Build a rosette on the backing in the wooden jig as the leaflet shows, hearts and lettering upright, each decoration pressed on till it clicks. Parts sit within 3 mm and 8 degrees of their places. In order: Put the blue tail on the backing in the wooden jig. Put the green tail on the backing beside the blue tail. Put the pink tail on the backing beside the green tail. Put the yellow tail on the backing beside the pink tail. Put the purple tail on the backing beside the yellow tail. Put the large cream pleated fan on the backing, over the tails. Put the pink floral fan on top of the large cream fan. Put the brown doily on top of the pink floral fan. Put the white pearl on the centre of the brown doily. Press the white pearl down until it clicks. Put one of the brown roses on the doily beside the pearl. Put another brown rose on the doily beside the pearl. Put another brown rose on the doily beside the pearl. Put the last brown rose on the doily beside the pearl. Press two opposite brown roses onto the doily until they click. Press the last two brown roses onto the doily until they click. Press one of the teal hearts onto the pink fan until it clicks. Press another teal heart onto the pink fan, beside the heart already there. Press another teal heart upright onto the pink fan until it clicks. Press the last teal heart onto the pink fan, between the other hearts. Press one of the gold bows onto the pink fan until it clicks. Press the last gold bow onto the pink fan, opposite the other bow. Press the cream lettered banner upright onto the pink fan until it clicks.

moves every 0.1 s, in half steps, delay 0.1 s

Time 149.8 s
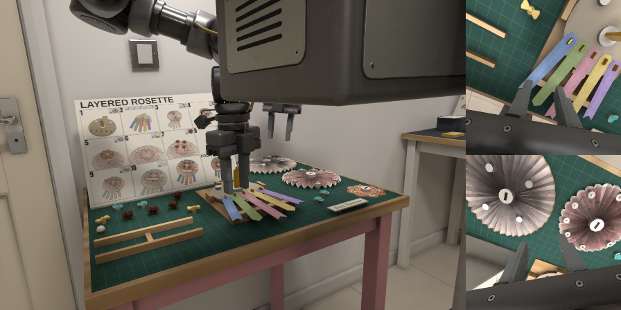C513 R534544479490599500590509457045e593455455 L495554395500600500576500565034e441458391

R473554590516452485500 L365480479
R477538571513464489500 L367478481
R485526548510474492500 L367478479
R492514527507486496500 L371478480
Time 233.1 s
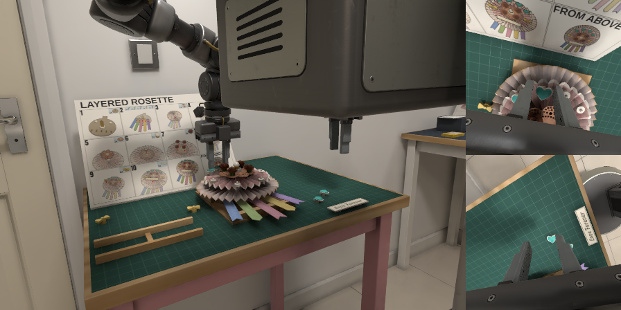C513 R565544429500600500519500402038e613449454 L487553440495599509590500544030e451459395

R454574477500504500500 L445466438497446493496e430462467
R460564478 L427478417496428493500
R473542485500502500500 L421486407496422491500e401484442
R487518493 L422490406496420493500e402484436
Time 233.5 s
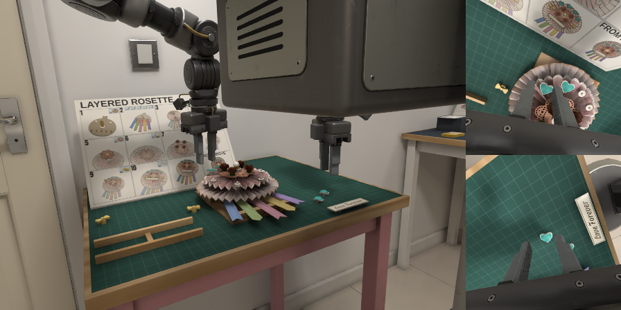C513 R557557425500600500517500401038e601461455 L478547430496600507571498570026e438454389

L422490404496418493500e406486429
L422490406495418495500e409492423
L423490410495420495500e420486422
R500500500 L431492418495430497500e436478430
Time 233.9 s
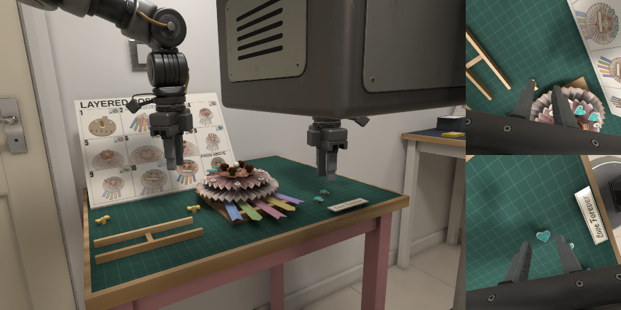C513 R556560424500600500517500401038e599463455 L462544411499600504522497598026e419451375

L440494431495440497500e449482437
L460494452495458497500
L474496469496472499500
L487498485
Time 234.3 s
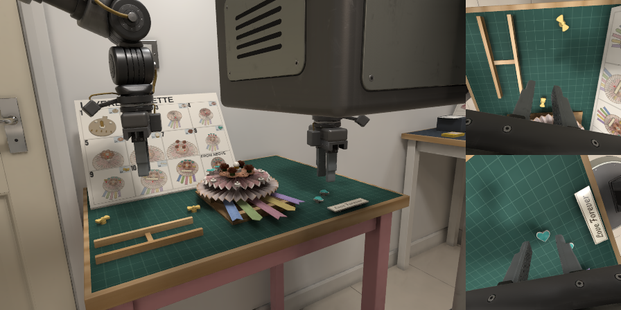C513 R555559424500600500517500401038e600463455 L450543397500600500480500598026e407448362

hold
L500500500500500500500
hold
hold
R500518500
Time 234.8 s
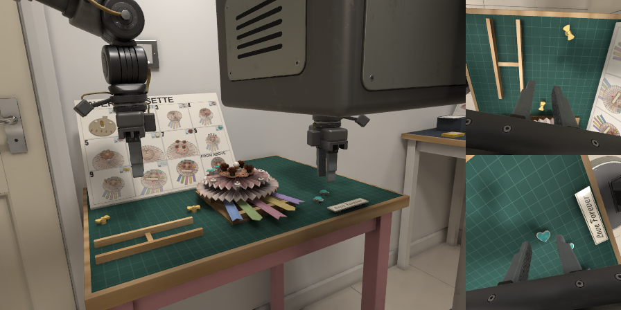C513 R555560424500600500517500401038e600463455 L448543395500600500474500597026e406448360

R500534500500498500500
R500546500 L500500500
R500544500500498500500
R502532500
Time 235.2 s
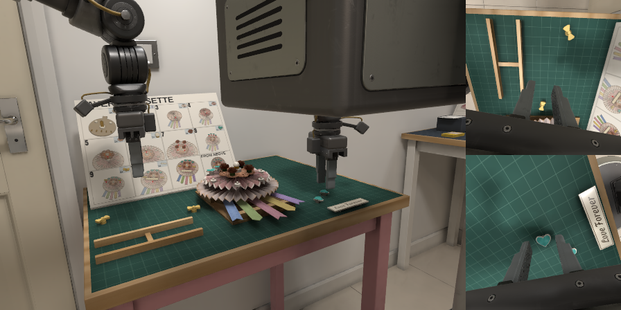C513 R555565424500600500518500402038e599468455 L448543395500600500474500597026e406448360

R500516500
R500504500
hold
hold
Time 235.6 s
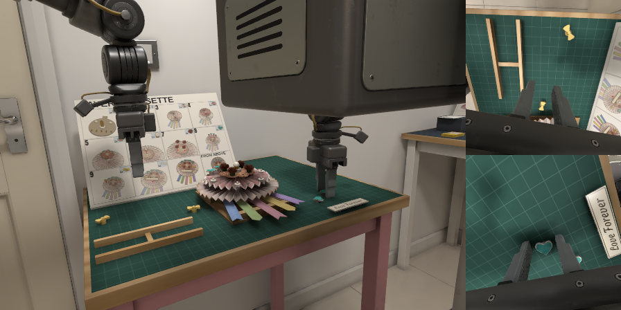C513 R555570424500600500518500402038e599472455 L448543395500600500474500597026e406448360

R500500500500500500477
hold
hold
hold
hold
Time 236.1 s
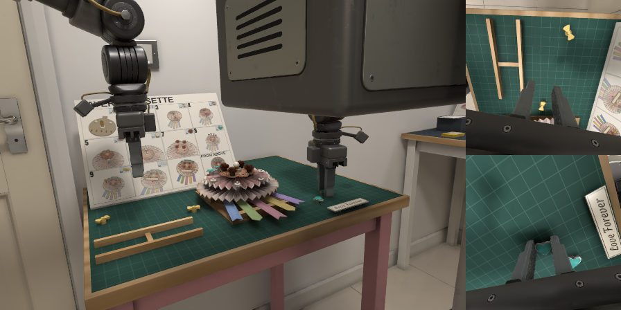C513 R555570424500600500518500402023e599472455 L448543395500600500474500597026e406448360

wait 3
R493486503500494500500
R484470507500484500500
R462456514500460500500e467454502
R442450521500438500500
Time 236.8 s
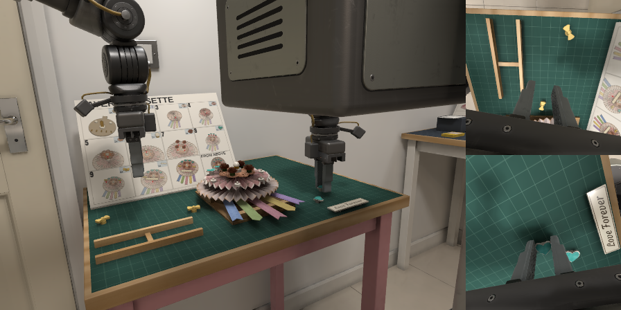C513 R553566425500600500526500403023e598469455 L448543395500600500474500597026e406448360

R426446528500422500500
R419444530500416500500
R417448532500414500500
R416452534502412500500e434452484
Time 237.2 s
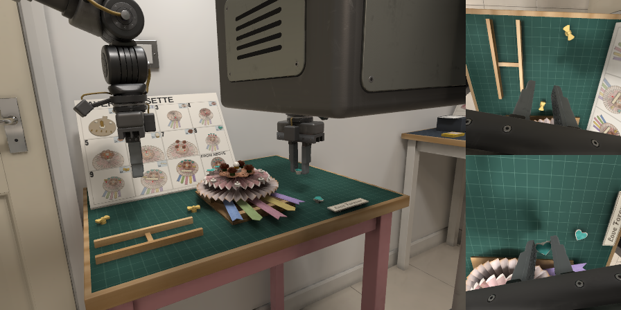C513 R538555431500600500573500431023e588459454 L448543395500600500474500597026e406448360

R414462533502412500500e432456482
R412470533502410500500e429460477
R413480531500410500500
R417484532500410500500
